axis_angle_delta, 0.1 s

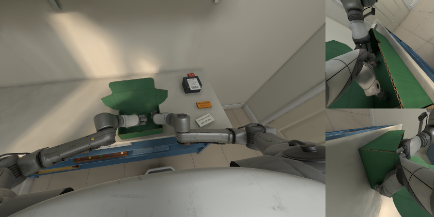R 503 -39 837, 79 -4 -61, -3 99 -11, 10, tips 17 39 133, 24 66 134, 6 63 134, -11 62 131. L 464 112 817, 35 -1 -93, -10 99 -5, 92, tips 10 4 133, 23 -104 135, 7 -104 135, -11 -105 131. Base. Head -8 56. Camera 119 -9 1479, 55 -8 -83, -14 -99 0

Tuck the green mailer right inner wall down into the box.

right position: 0.3 0.0 -0.8; rotation: 0.11 -0.99 -0.03 0.9; gripper: 0.0; thumb: -0.4 2.3 -0.9; index: -0.1 -1.1 -0.4; middle: 0.0 -1.0 -0.4; ring: 0.0 0.0 0.0
left position: 0.1 0.2 -1.1; rotation: 0.36 0.69 0.63 0.9; gripper: 8.9; thumb: 0.0 -0.2 0.0; index: 0.1 0.0 0.0; middle: 0.0 0.0 0.0; ring: 0.0 0.0 0.0
base: 0.0 0.0 0.0
head: 0.0 -0.2
